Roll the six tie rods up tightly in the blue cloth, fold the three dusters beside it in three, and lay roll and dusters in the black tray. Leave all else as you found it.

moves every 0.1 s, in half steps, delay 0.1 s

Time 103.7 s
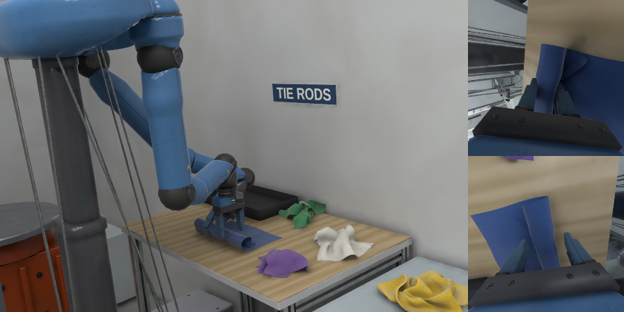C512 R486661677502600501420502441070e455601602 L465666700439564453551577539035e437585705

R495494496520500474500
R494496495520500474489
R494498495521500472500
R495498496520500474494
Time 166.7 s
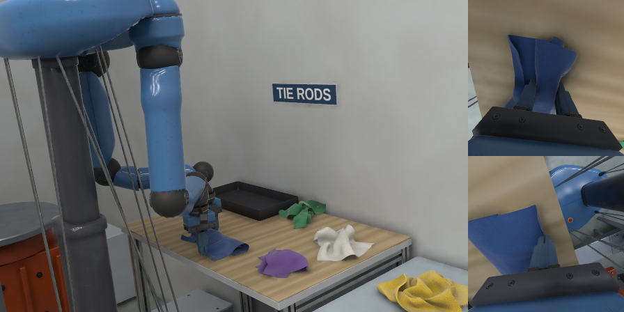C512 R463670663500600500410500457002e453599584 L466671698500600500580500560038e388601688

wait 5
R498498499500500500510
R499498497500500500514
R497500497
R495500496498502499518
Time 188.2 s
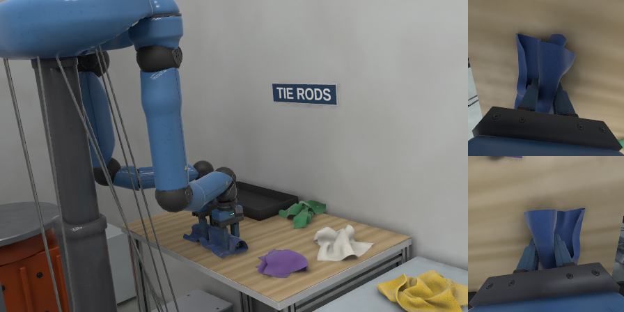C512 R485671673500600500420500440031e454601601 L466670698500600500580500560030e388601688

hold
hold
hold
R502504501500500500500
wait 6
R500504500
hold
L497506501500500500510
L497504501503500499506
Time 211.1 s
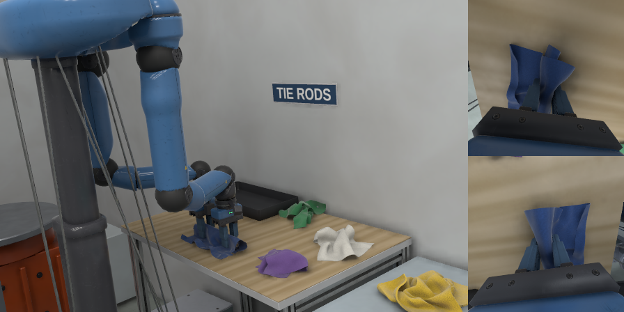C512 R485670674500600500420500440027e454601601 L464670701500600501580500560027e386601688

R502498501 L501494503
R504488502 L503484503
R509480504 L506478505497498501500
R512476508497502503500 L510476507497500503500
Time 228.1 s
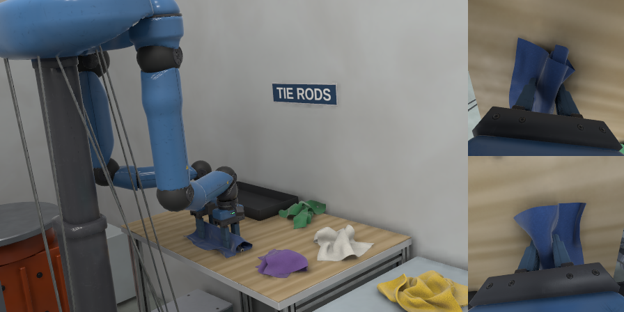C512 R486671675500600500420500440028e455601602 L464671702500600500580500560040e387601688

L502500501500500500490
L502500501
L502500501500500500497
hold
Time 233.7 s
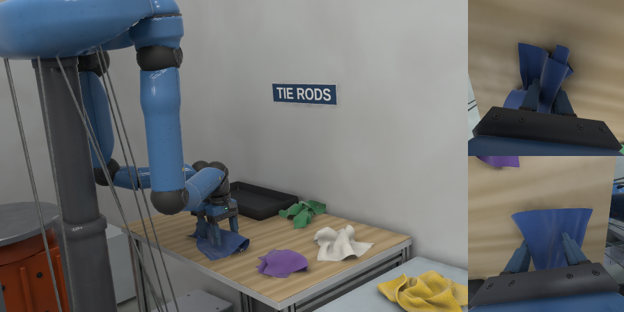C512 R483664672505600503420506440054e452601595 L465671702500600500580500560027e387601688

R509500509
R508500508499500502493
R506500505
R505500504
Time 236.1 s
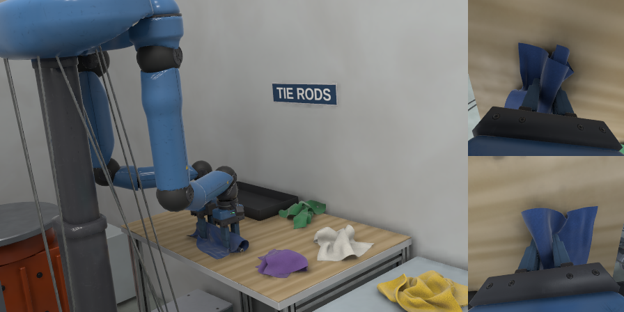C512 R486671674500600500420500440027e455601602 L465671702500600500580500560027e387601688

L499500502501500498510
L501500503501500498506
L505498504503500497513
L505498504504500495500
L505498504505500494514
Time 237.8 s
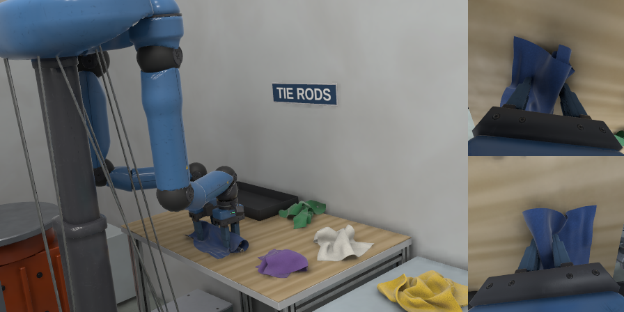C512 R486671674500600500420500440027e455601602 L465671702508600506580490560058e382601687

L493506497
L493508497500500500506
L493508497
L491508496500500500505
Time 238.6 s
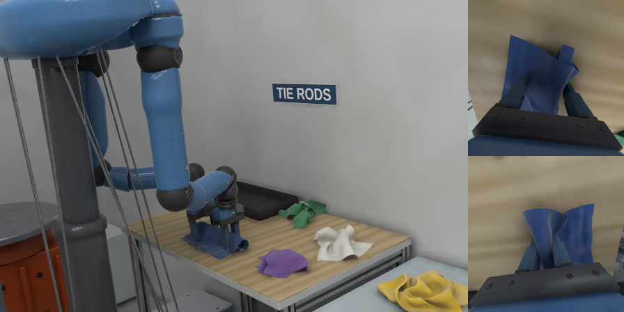C512 R486671674500600500420500440027e455601602 L463671701508599506579490560072e380601687

hold
hold
L498496499499500502500
L499486502499500502494
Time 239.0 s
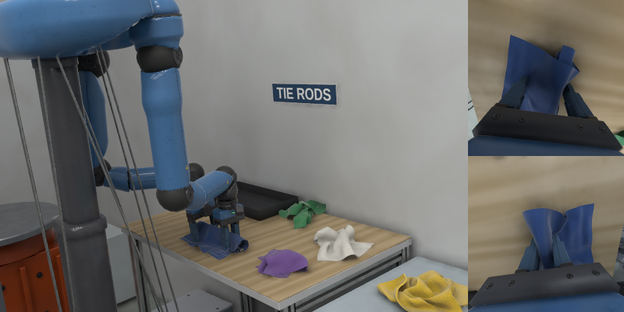C512 R486671674500600500420500440027e455601602 L463671701508599506579490560072e380601687

L505478504499500502500
L505478504498500504483
L507478503497500503500
L508484506496500505493
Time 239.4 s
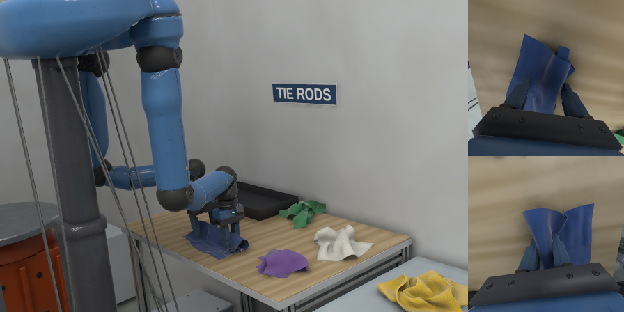C512 R486671674500600499420500440027e455601602 L464667701506600505580493560056e381601687

L508490506496500505500
L506496505495500506500
L503502503497500507500
L502508501498500504500
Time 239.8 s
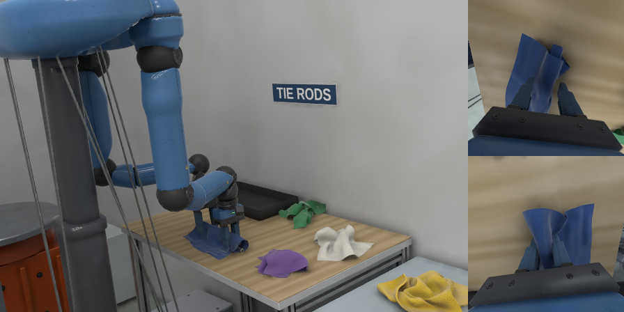C512 R486671674500600499420500440027e455601602 L465665703502600501580498560049e385601687

L500512500
L500514500
L500514500
L500516500
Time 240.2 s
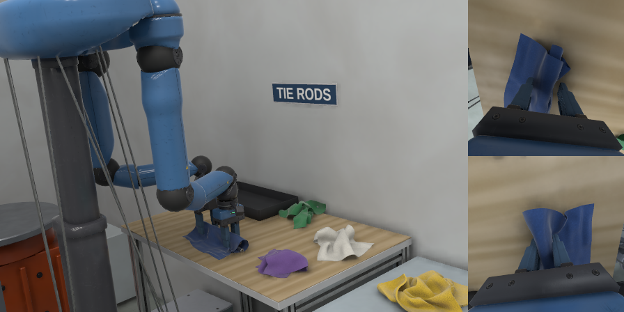C512 R486671674500600499420500440027e455601602 L465667703500600500580500560049e387601688

L500516500
L500512500
L500510500
L500506500500500500493
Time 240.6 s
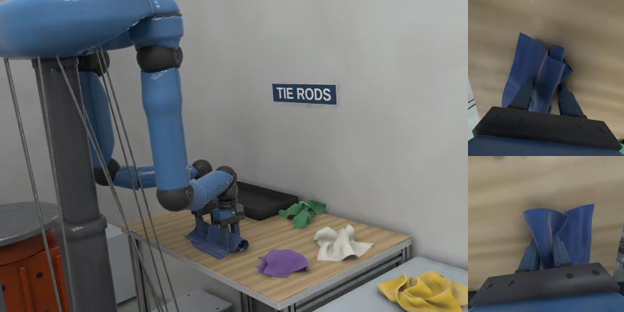C512 R486671674500600499420500440027e455601602 L465670703500600500580500560049e387601688

L499502497
L499502497500500500486
L498500499
L498500499
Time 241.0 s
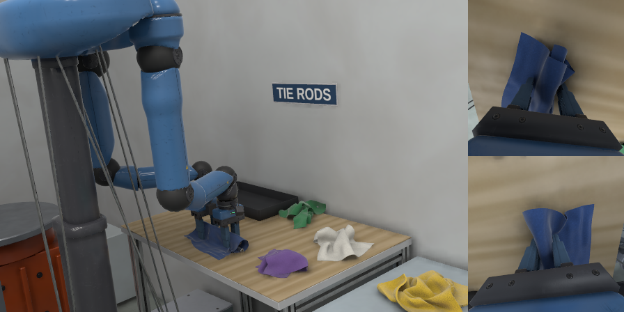C512 R486671674500600499420500440027e455601602 L465671702500600500580500560049e387601688

L498500499
L500500500500500500494
L500500500
L500500500500500500494
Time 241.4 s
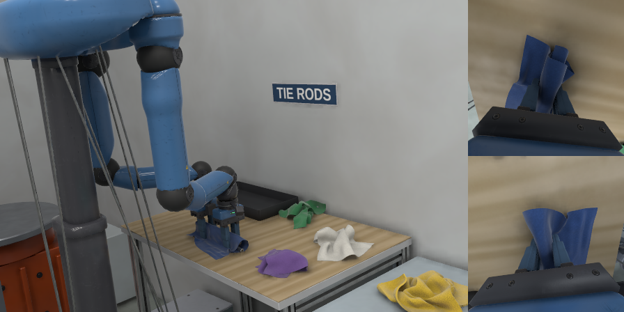C512 R486671674500600500420500440027e455601602 L465671702500600500580500560030e387601688

hold
hold
L500500500500500500494
L500500500500500500494
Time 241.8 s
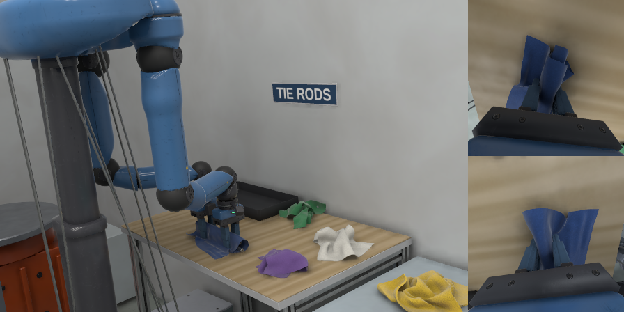C512 R486671674500600500420500440027e455601602 L465671702500600500580500560027e387601688

hold
hold
hold
hold
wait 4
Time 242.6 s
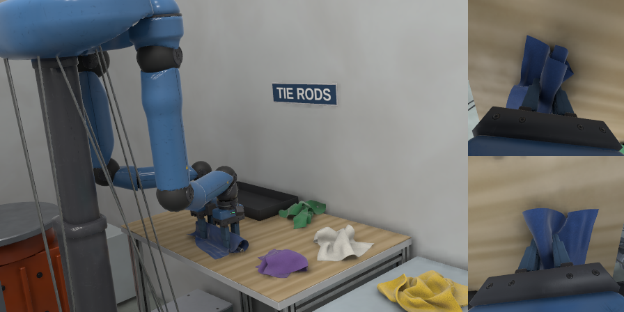C512 R486671674500600500420500440027e455601602 L465671702500600500580500560027e387601688

hold
hold
hold
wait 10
R502496501 L500496500
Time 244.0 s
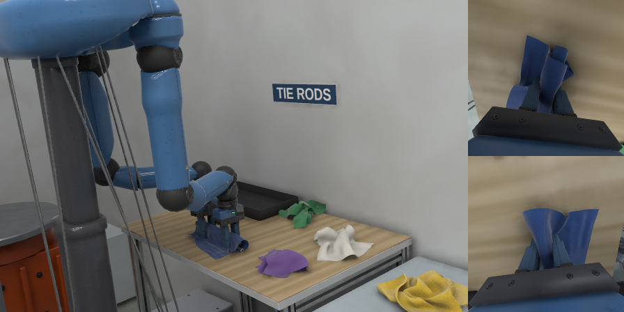C512 R486671674500600500420500440027e455601602 L465671702500600500580500560027e387601688

R503488503 L502486501
R505480504 L503478503
R506474505501500498500 L505474504
R508474506503500497500 L506474505502500496504
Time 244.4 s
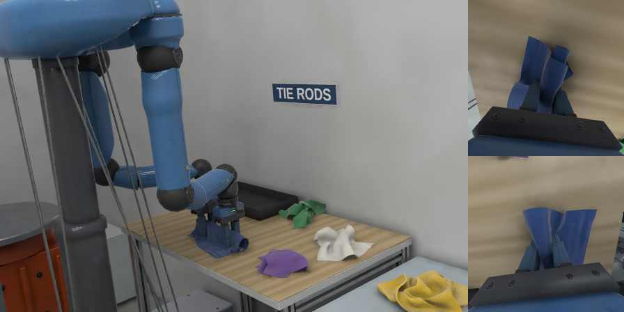C512 R486668675500600500420500440026e455601602 L465669703500600500580500560026e387601688

R508476508505500494500 L508476506505500494500
R508476508506500492494 L510476507506500492504
R510476507506500492500 L510472507506500492500
R510478507505500494500 L512474508505500494500
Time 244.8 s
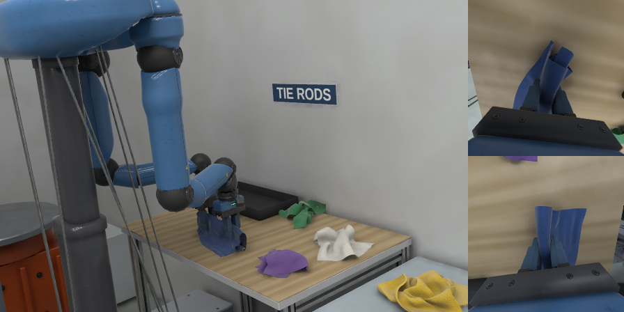C512 R488663677504600503420505440021e454601601 L467664704504600503580495560025e386601688

R511480509505500494500 L514476508503500493500
R513480510506500492494 L515478511504500491500
R515480511506500492500 L515480511506500492500
R517482512505502494500 L517482512506500492500
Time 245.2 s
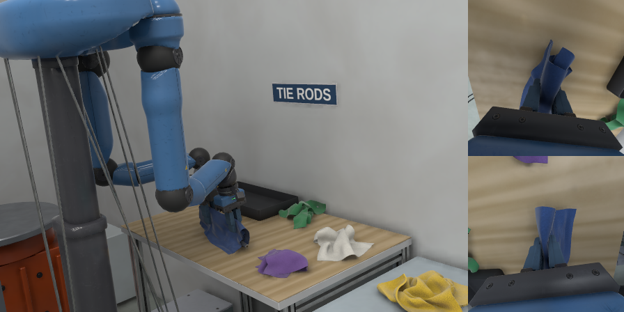C512 R491658679510599507421512440015e454601600 L470658706510599507580488559025e385601687

R518484514505502494500 L518484514506500492500
R519486515506500492495 L518486514506500492500
R519488515506500492504 L518488514506498492500
R519488515505502494500 L519488515505498494500
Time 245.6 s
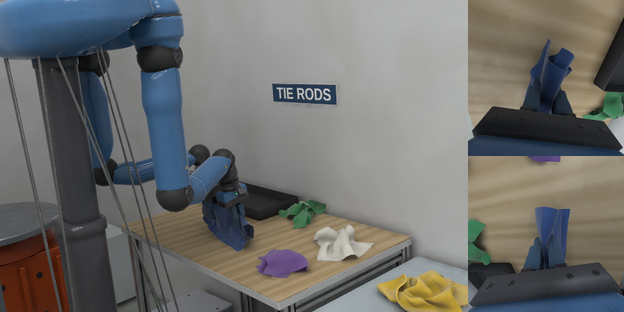C512 R495655682515598512422519441015e454601601 L474655709515598512579481558025e386601688

R519488515505502494500 L519488515503500493500
R515490511505502494500 L515490511503500493500
R506494505
hold
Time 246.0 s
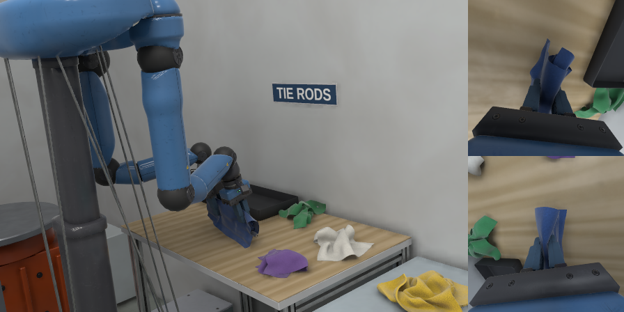C512 R499653685520597515423526442015e455601602 L478653713520597515577475558025e388601688

hold
hold
hold
hold
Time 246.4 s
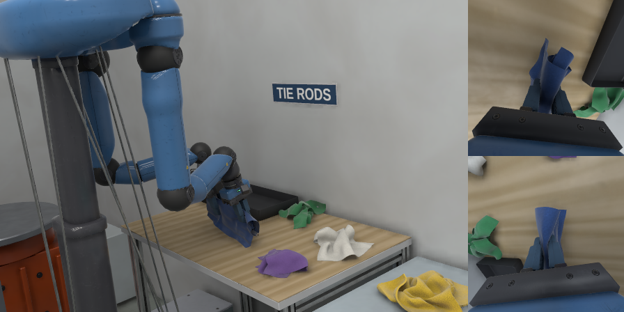C512 R499653685521597516423526442015e455601603 L478653713521597516577474558025e387601688

hold
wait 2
R496506498 L497506497
R495514496 L495514496
R494518495 L492516494500500500500
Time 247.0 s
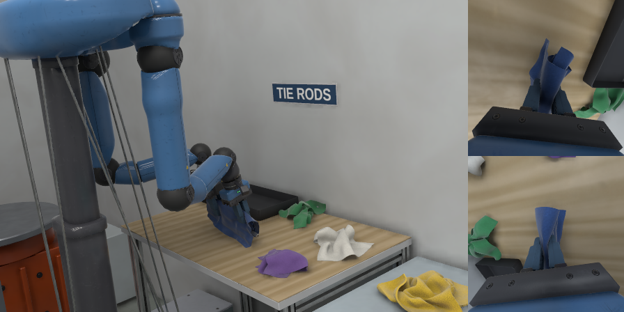C512 R498654685521597515423526442015e455601602 L478654712520597516577474558025e387601688

R490516493499500502500 L491516491
R489514491 L489514491497500501500
R487512490499502502500 L487510490497500503500
R487510490498502504500 L487510490
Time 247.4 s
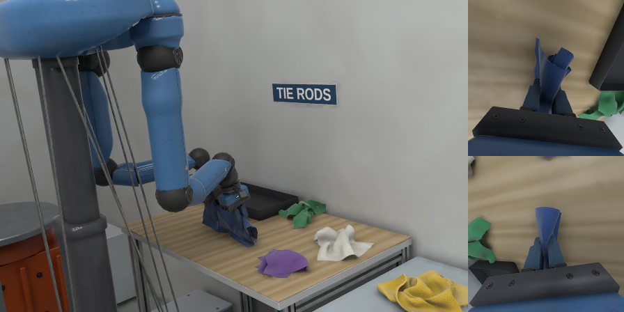C512 R496658683520597515423525441015e454601601 L475658711519597515578476558025e385601687

R487510490 L487510490497500501500
R485510489496502505500 L485510489497500503500
R485510489495502506500 L483510488495500506500
R485510489495500506500 L484510486495498506500
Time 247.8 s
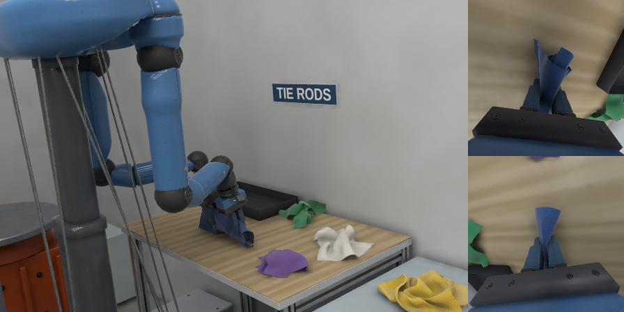C512 R493660681517598512422521441015e454601599 L472661708517598513578479558025e384601687

R484510486495500506500 L484508486495498506500
R482510486494502508500 L484508486495500506500
R482512486494502508500 L484506486492502508500
R482514486493502510500 L484506486492502508500
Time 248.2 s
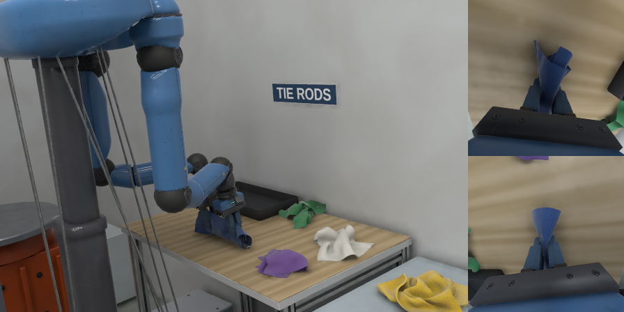C512 R490662678512599509421515440015e453601599 L469663706511599509579486560025e383601687

R482512486491502511500 L484506486493500510500
R482512486491502511500 L482504486493500510500
R482512486493502510500 L486502487494500508500
R489510491495502506500 L491500491496500505500
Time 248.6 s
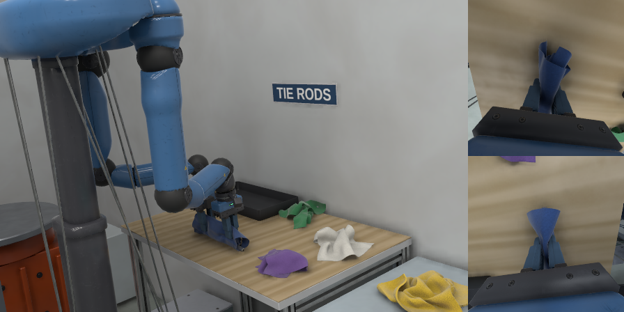C512 R487663676505600504420506440015e454601599 L465665703504600503580494560025e384601687

hold
R497508497
hold
L500498500
R497504497496502505500 L500502500497500503500
R495502496495502506500 L500504500495500506500
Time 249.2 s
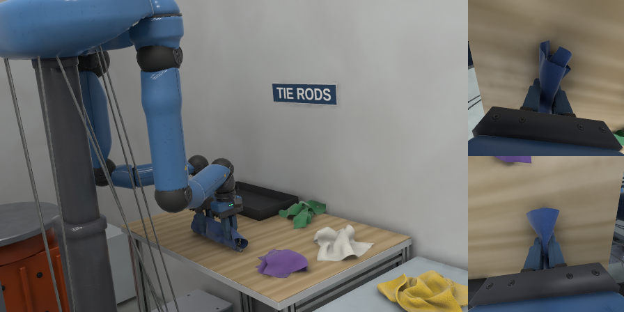C512 R486664675503600502420504440015e454601599 L464665702503600502580496560025e384601687

L502506501
L502510501
L500508500500498500504
R500500500499498502510 L500506500500500500510
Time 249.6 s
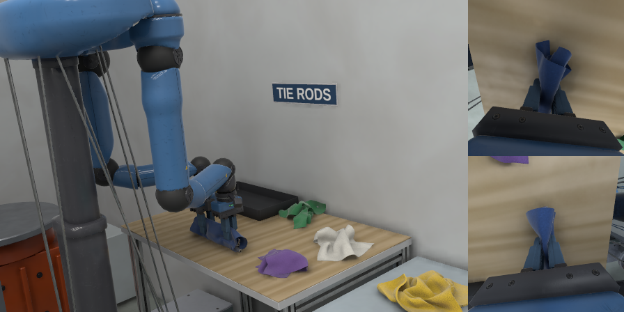C512 R485664674501600500420501440015e454601601 L465667702500600500580500560025e386601688

R500498500499498502505 L500504500500500500504
R500498500500500500512 L500502500500498500508
R500498500
R500496500502500501516
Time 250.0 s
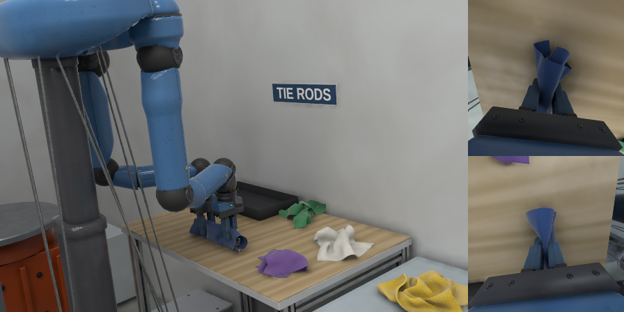C512 R485664674500600499420500440018e454601601 L465669702500600500580500560034e386601688

L498498499500500500507
hold
L500500500
hold
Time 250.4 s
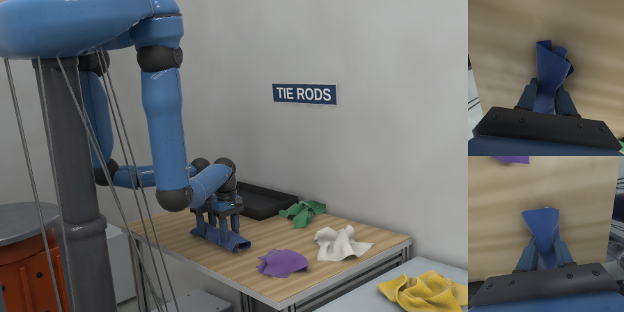C512 R485664674500600500420500440034e454601601 L465668702500600500580500560036e386601688

hold
hold
hold
hold
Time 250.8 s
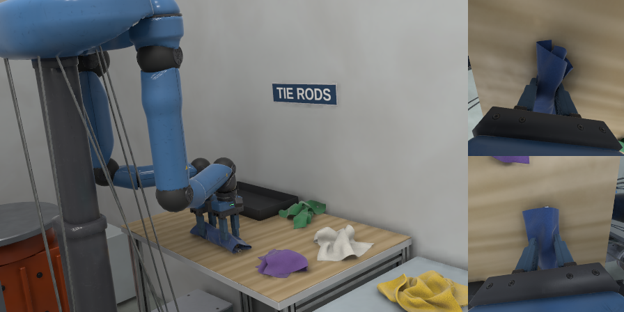C512 R485664674500600500420500440034e454601601 L465668702500600500580500560036e386601688

hold
hold
hold
hold
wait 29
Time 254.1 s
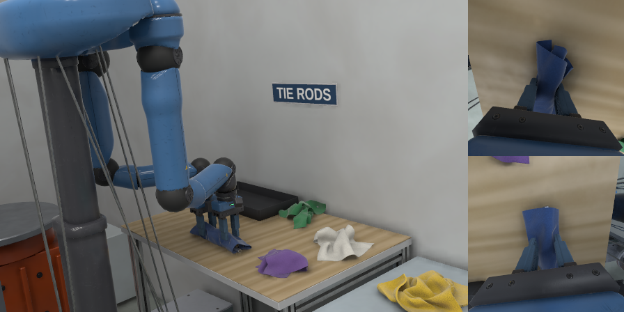C512 R485664674500600500420500440034e454601601 L465668702500600500580500560036e386601688

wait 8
R500500500500500500506 L500500500500500500504
R500502500
R500506500500500500510 L500500500500500500508
R498508499
R498508499500500500509 L498500499500500500509
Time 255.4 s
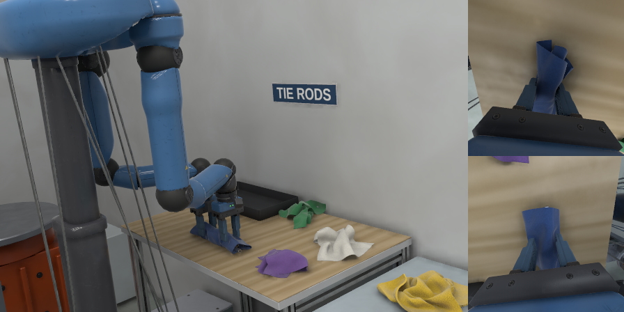C512 R485664674500600500420500440044e454601601 L465668702500600500580500560044e386601688

R499510497
R499510497500500500504 L499498497500500500504
R498510499
R500508500500500500506 L498500499500500500506
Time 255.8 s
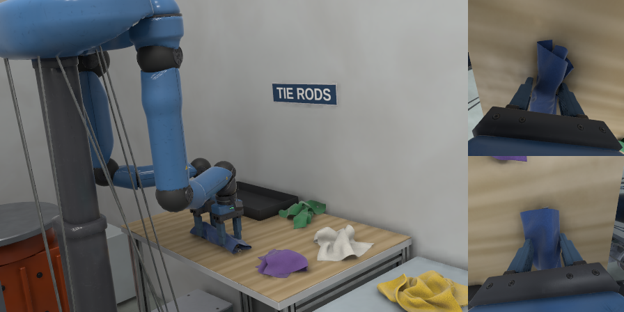C512 R485667674500600500420500440052e454601601 L464668702500600500580500560052e386601688

R500506500
R498506499500500500508 L500500500500500500508
hold
R501500498500500500508 L500498500500500500508
